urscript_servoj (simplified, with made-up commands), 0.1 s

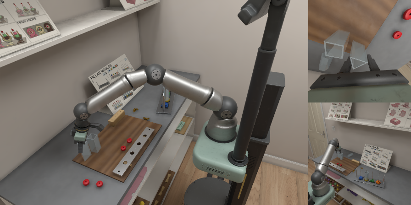R joints -17 56 31 63 -33 53 20, 647 391 917, 22 13 -97, -50 87 1, 46. Torso joints 508. Camera -29 874 1671, 38 -73 -57, -90 -43 -5
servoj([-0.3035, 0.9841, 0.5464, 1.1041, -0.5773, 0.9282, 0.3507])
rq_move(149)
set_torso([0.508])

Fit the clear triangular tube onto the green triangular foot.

servoj([-0.3025, 0.9591, 0.5551, 1.0859, -0.5623, 0.9688, 0.3374])
rq_move(172)
